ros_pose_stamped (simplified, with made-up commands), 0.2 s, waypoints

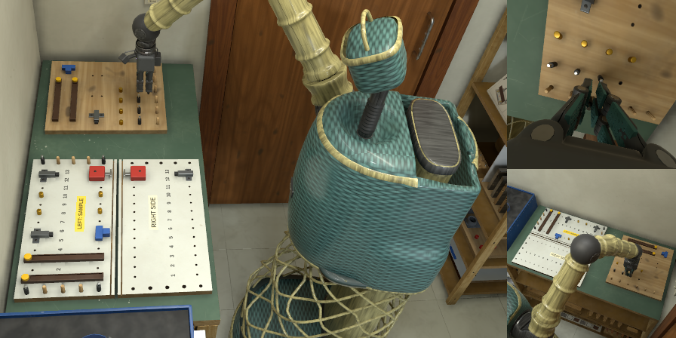R 679 -430 107, 2 -1 -100, 16 -99 1, 10. Base. Camera 479 1202 1472, -9 -69 -72, -99 -1 14
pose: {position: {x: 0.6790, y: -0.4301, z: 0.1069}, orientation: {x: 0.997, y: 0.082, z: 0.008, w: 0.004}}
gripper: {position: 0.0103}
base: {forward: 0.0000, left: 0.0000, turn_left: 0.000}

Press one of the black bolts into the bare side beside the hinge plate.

pose: {position: {x: 0.6498, y: -0.3856, z: 0.1056}, orientation: {x: 0.996, y: 0.085, z: 0.004, w: 0.001}}
gripper: {position: 0.0002}
